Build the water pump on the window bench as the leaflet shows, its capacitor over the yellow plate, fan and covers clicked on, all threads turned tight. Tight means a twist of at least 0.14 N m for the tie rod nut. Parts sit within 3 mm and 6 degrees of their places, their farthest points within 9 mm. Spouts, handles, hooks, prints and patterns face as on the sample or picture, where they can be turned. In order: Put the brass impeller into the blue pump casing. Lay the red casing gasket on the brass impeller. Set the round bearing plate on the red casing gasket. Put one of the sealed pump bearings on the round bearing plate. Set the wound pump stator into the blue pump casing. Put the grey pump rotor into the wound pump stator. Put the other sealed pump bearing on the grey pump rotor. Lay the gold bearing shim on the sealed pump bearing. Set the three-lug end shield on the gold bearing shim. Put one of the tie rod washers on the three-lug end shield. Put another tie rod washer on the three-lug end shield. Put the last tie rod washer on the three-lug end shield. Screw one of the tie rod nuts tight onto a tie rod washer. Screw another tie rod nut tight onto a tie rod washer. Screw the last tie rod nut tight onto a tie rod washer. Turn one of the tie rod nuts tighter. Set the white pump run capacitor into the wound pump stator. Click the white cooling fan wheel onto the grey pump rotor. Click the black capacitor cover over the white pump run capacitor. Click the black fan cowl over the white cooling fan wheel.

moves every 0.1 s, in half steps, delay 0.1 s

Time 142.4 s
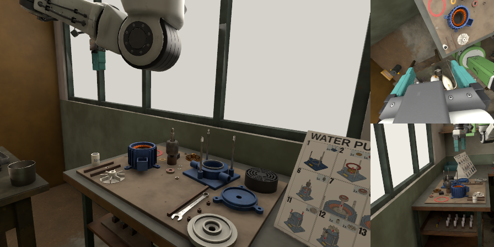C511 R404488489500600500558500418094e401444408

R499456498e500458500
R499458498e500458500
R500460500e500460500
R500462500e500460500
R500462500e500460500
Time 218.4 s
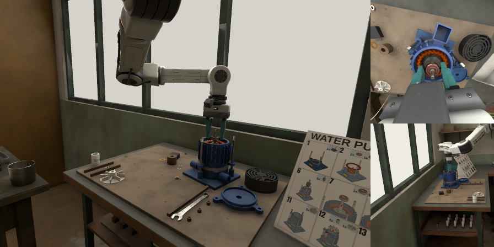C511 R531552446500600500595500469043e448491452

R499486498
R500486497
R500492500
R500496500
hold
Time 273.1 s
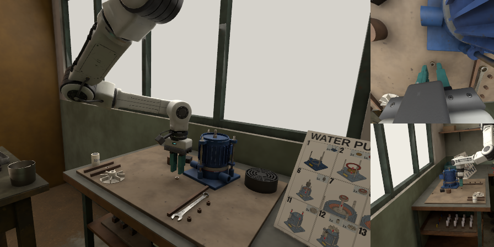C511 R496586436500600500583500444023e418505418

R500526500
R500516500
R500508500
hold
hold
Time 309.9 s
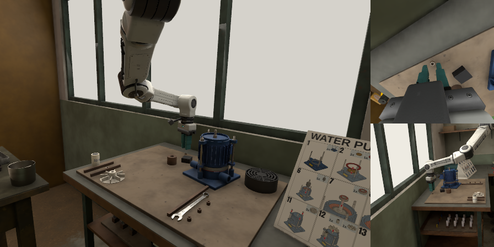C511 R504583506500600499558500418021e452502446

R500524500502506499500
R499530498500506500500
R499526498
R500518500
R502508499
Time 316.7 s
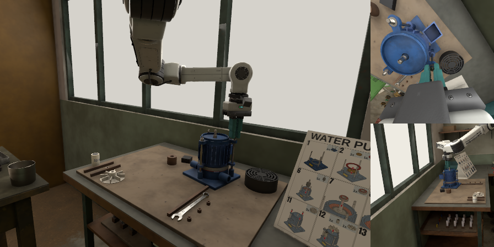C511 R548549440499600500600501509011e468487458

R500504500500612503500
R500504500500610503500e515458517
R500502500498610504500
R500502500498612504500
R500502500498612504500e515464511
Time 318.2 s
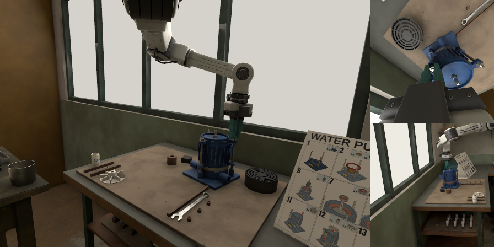C511 R548549440496600502401497484011e476465465

R500500500495610504500
R500500500495610504500e506496501
R500500500495610504500e502508499
R500500500495610504500
R500500500495608504500
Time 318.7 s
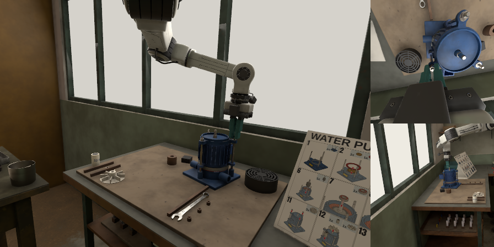C511 R548549440495600502435495576011e477466465

R500500500495598504500e506494501
R500500500495582504500
R500500500497550502500
hold
hold
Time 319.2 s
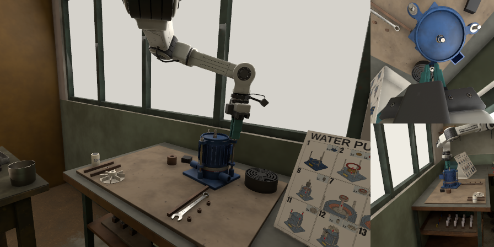C511 R548549440494600502489497599011e478465465

hold
R500500500500500500510
R500500500500500500507
hold
hold
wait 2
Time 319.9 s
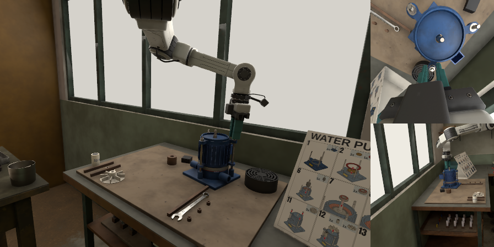C511 R548549441494600502489497599021e478465465

R500498500500482500500
R500498500503452500500
R500500500504424499500
R500500500507408500500
R499500498507400500500
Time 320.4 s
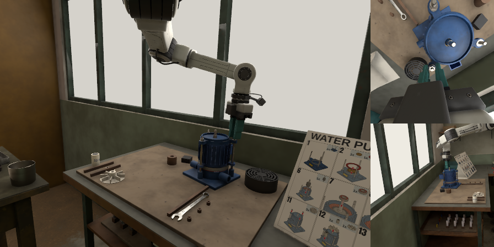C511 R548549441493600502442495582018e477469465

R500498500509396498500e495520496
R500498500510396500500
R499500498510396500500
R500500497509396498500
R500500500509396498500e497526492
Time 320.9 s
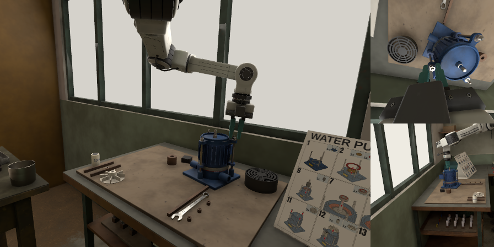C511 R548549440492600503400492498018e476476463

R500500500510396500500
R500500500510396500500
R500500500512396499500
R500500500512396499500e500530490
R500500500512396499500
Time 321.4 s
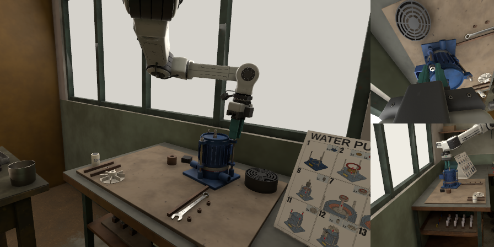C511 R548549440489599503445497417018e475484460

R500500500513396498500
R499500498513398498500
R500500500512398499500e504512495
R500500500512396499500e507502500
R500500500514396499500e507496502
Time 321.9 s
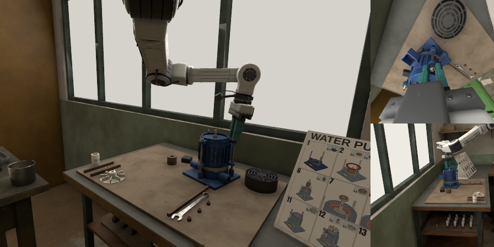C511 R548549441488599504537508407018e475490458

R499502498516396498500e506498501
R500500500516396498500e506488505
R500500500515398497500e504498502
R500500500515398497500e504496502
R499502498515396497500e504494502
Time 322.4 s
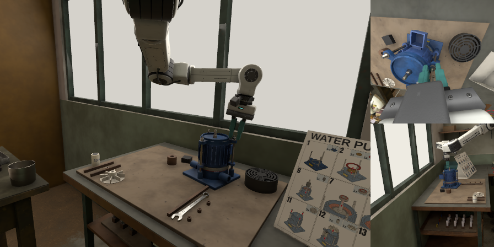C511 R548550441486599505596515479018e477489459

R500500500516396498500e507492502
R500500500515402497500e506498501
R500500500515414497500e505492504
R499500498510438497500
R500500500504470499500
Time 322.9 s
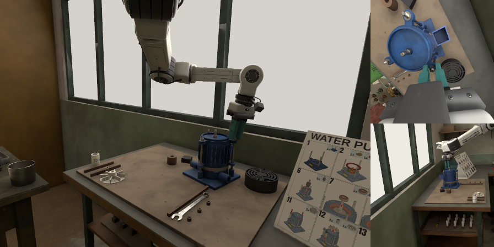C511 R548550441484599505582510557018e478488459

R500500500
hold
hold
R499500498500500500481
hold
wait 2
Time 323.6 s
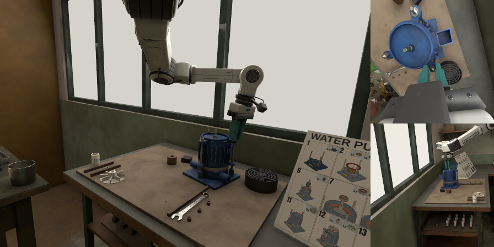C511 R548550440484599505579510560013e478488459

hold
hold
R500498500497518500500e502486506
R500498500492550503500
R500498500486578505500
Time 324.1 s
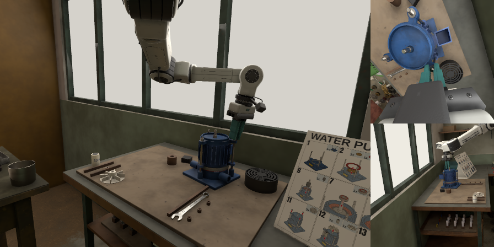C511 R548550441484599506588511546012e478486460

R500498500483596507500e509464513
R500498500483602507500
R500498500483606507500
R500498500482606509500e513466511
R500498500482606509500
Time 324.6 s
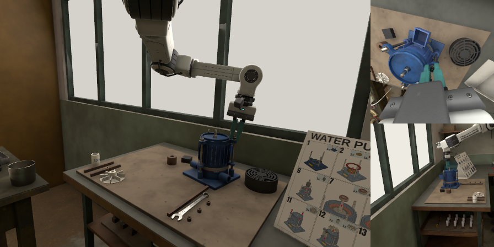C511 R548550441485599505588516455012e480477463

R500498500483606507500
R500498500485606506500e513468508
R500498500485606506500
R500498500483606507500
R500498500483606507500e509474506
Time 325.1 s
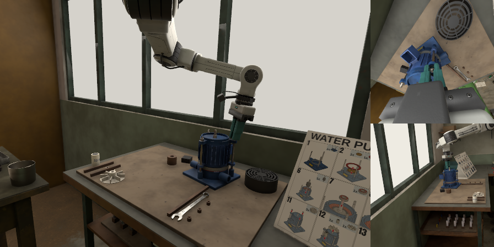C511 R548550440484599505509506401012e483470464

R500498500484606505500
R500498500484606505500e508474504
R500498500482606506500
R500498500480606507500e500500500
R500498500480604507500
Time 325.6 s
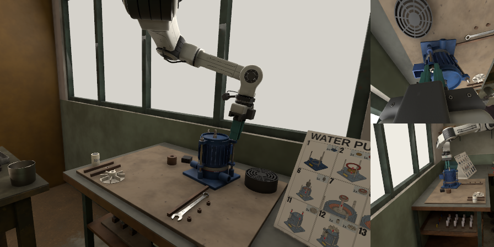C511 R548550440484599506422491438012e485466465

R500498500480604507500
R500498500482606509500
R500498500483606507500e494512499
R500498500482606506500
R500498500482606506500
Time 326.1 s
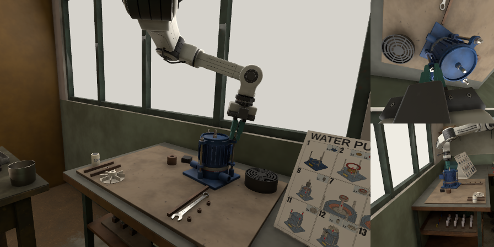C511 R548550440485599505406484531012e484466465

R500498500483606507500e506494501
R500498500483606507500e502508499
R500498500483606507500
R500498500485602506500
R500498500486590505500
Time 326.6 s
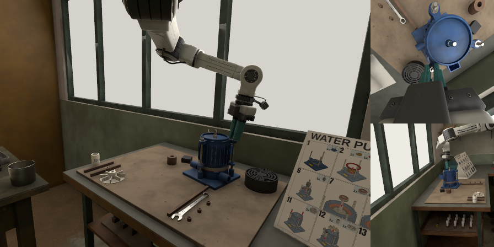C511 R548550440484599505474491596012e485465465

R500498500490564503500e502502499
R500498500496530501500
hold
hold
R500498500500500500510
R500498500500500500507
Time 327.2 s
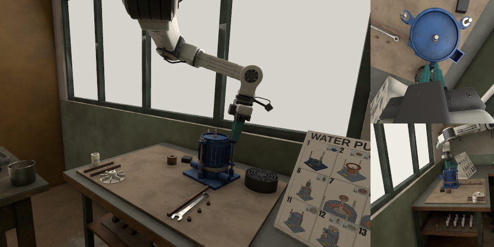C511 R548550440484599505504495600011e485465465

hold
hold
R500500500500494500500
R500500500504468499500
R500498500510438497500
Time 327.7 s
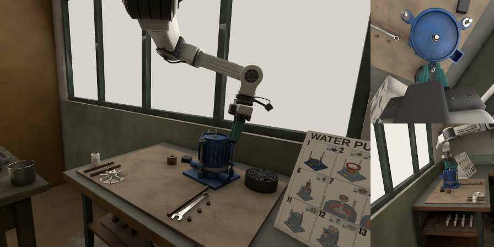C511 R548550441484599505494494600018e485466465

R499498498514416495500
R499500498516404495500
R500500500516398495500
R500498500518396494500e492520496
R500498500518396494500
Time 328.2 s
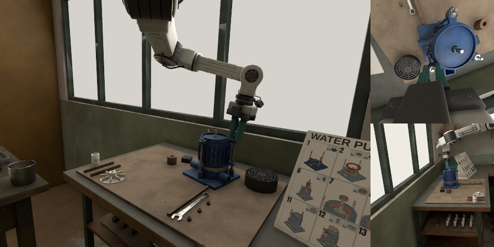C511 R548550441484599505419484557018e482472464

R502498499516398495500
R500500500516398495500
R499500498516398495500e492524493
R500498500518398494500
R500498500518398494500
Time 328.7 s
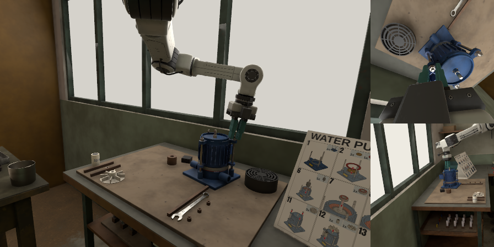C511 R548550441484599505407487465018e480479462

R500500500516396495500
R499500498516396495500
R500500500516398495500e495532489
R500500500516398495500e499512496
R500500500516398495500e502502499
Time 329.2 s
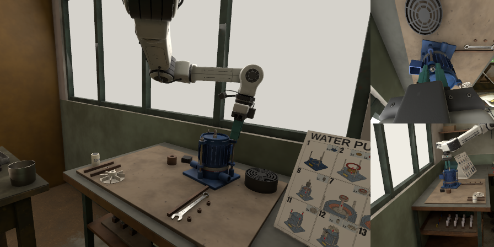C511 R548550441484599505476501403018e478487459

R500498500518398494500e500506497
R499500498516396495500e500502500
R499500498516396495500e500502500
R500500500516398495500e501496502
R502500499518398494500e500506497
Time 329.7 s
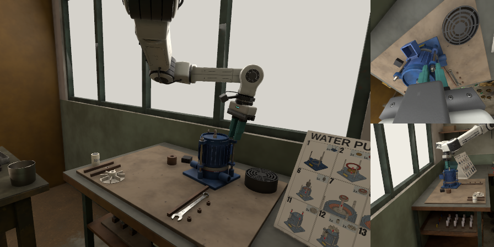C511 R548550441484599505565515425018e478487459

R500500500518396494500e500500500
R499500498516396495500e499504498
R500498500516398495500e501496502
R500500500515400494500e499502498
R500500500515408494500e496504498
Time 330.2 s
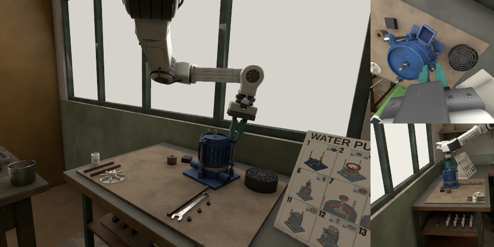C511 R548550441484599505598516512018e478488459

R500500500512422496500e501496502
R500500500508454497500
hold
R499500498500498500500
hold
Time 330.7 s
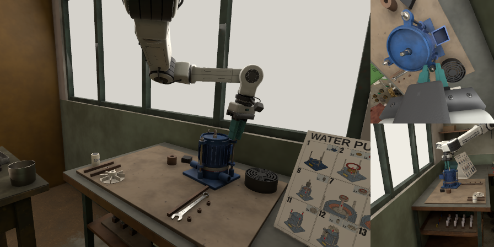C511 R548550441484599505587512548018e478488459

R500500500500500500481
hold
hold
hold
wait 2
R500500500498506501500
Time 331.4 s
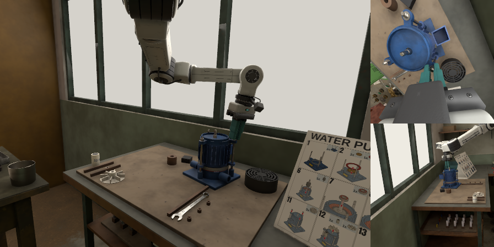C511 R548550441484599505587512548012e478488459

R500500500494532502500
R500500500491562504500e507474510
R500498500486584505500
R500498500483598507500
R499498498482602509500e514464512
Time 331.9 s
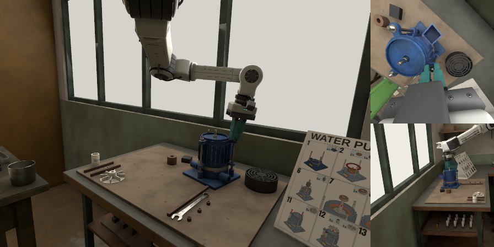C511 R548550441485599505599515500012e479482461

R499498498483602507500
R499498498483604507500
R499498498484604509500e517466510
R499498498484602509500
R500498500485602506500
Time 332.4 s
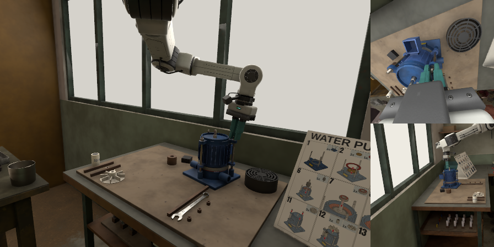C511 R548550441484599505555513417012e481474464

R500498500485604506500e512472506
R498498501485604506500
R500498500485602506500
R500498500482602506500e511472505
R500498500482602506500
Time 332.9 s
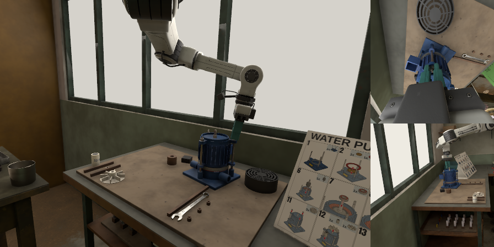C511 R548550440484599506464499407011e484467465

R498498501482602506500
R498498501482604506500e499506498
R498498501483604507500
R500498500483602507500
R500498500483602507500
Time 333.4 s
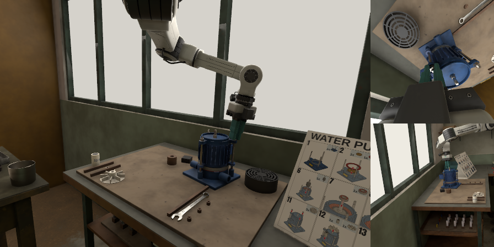C511 R548550440485599506404486477012e485465465

R500498500483604507500e499510498
R500498500483604507500
R500498500483602507500
R500500500483602507500
R500500500483604507500e503500500
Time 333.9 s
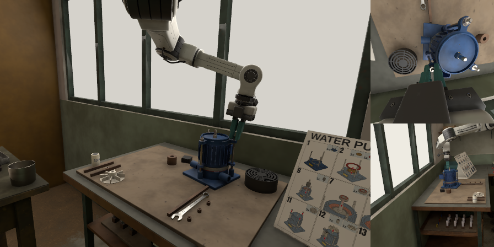C511 R548550440485599505427485567012e485464465

R500500500483602507500
R500500500485592506500e500504500
R500500500488578504500
R500500500493546500500
R500500500497516500500
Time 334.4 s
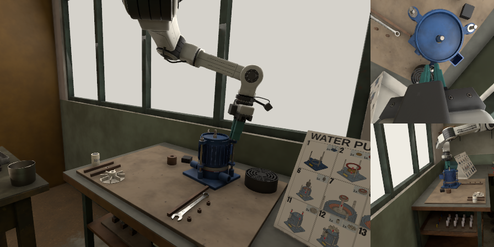C511 R548550440484599505500495600011e485464465

hold
hold
R500500500500500500510
R500500500500500500507
hold
hold
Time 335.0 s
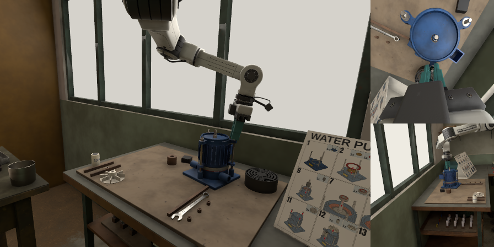C511 R548550441484599505503495600020e485465465

R500498500503482500500
R500498500508452497500
R500498500512426496500
R499498498515408497500e493518498
R502498499516400495500
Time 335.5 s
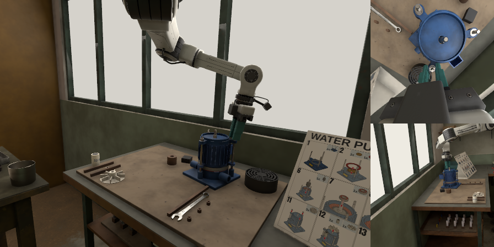C511 R548550441484599505464490593018e484468465

R500500500518398494500
R500500500518398494500e495518496
R500498500516396495500
R500498500516396495500
R497500500516398495500
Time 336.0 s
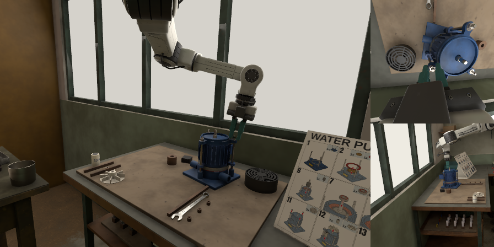C511 R548550441484599505404483522018e482474464

R499500498518398494500
R500498500518396494500e497524492
R500498500516396495500
R500500500516398495500
R500500500516398495500
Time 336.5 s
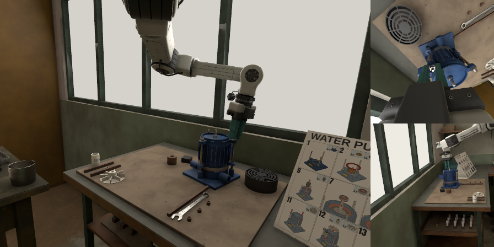C511 R548550441484599505427491432018e479482461

R500498500516398495500e495530489
R499500498516398495500
R499500498518398494500e499510496
R500500500519396496500e502504499
R500500500516396495500e504494502
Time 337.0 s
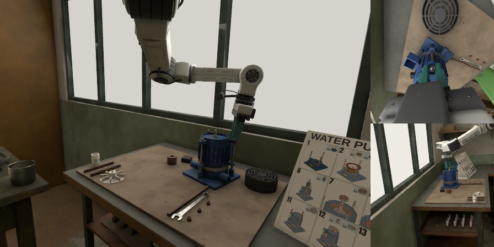C511 R548550441484599505514508401018e478487459

R502500499515398494500e500500500
R500498500516398495500e499506498
R500500500516396495500e499504498
R500500500516396495500e500500500
R500500500518398494500e500498500
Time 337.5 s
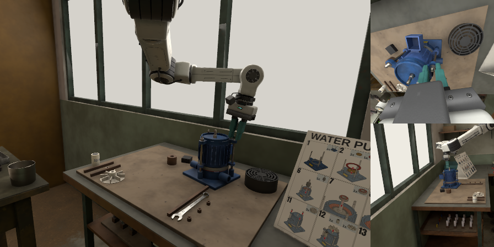C511 R548550441484599505589517457018e478487459

R499500498518398494500e500500500
R499500498515404494500e498496501
R500500500514412495500
R500500500510436497500e498514494
R500500500504470499500
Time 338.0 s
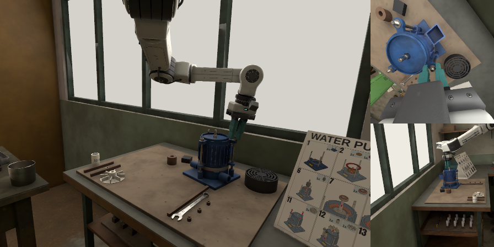C511 R548550440484599505590513542018e478489458

hold
hold
hold
R499500498500500500481
hold
hold
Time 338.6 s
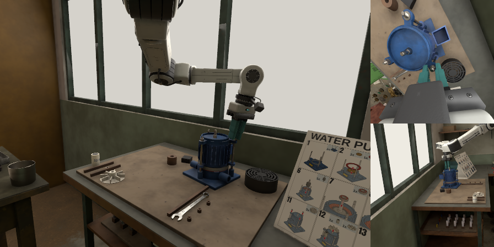C511 R548550441484599505587512548018e478489458

hold
hold
hold
R500500500497518500500
R500500500492548503500
R500500500486576505500e507470512
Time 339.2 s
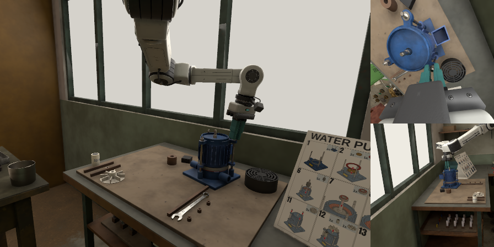C511 R548550441485599506591512539012e478488459

R500500500483592507500
R500500500483600507500
R500500500483602507500e512464513
R499500498483602507500
R499500498483602507500
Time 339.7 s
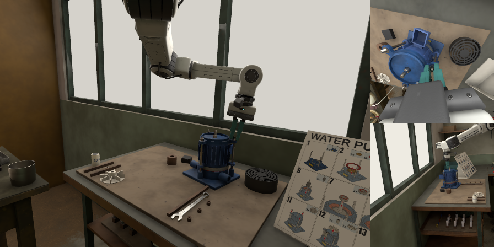C511 R548550441485599505587516453012e480479462

R499500498485604506500e513468508
R500500500485604506500
R498500501483602507500
R498500501483602507500e512472506
R498500501485604506500
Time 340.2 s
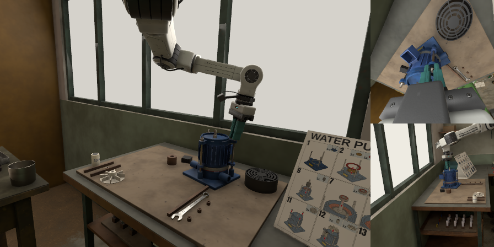C511 R548550441484599504511506401012e483471464

R500498500484604505500
R500498500484602505500e508476504
R498498501482602506500
R498498501482602506500
R498498501483602507500
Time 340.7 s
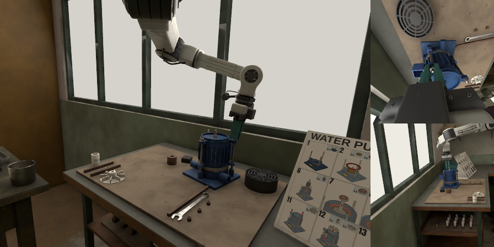C511 R548550440484599505425492434012e484466465

R498498501483604507500e502506499
R498498501483604507500
R498498501483602507500
R500498500483602507500e504502499
R500498500483604507500
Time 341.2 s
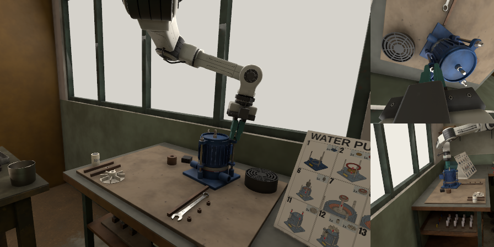C511 R548550440485599505404484525012e484466465

R500500500483604507500
R498500501485602506500
R500500500484602505500e500500500
R500500500484598505500
R500500500485588506500e500504500
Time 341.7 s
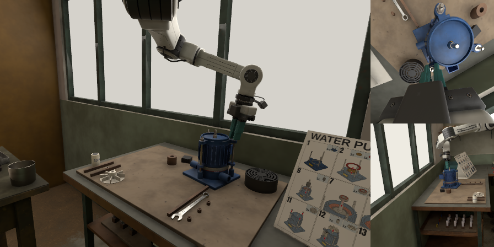C511 R548550440484599505466490593011e485464465

R500500500491564504500
R500500500494530502500
R500500500497508500500
hold
hold
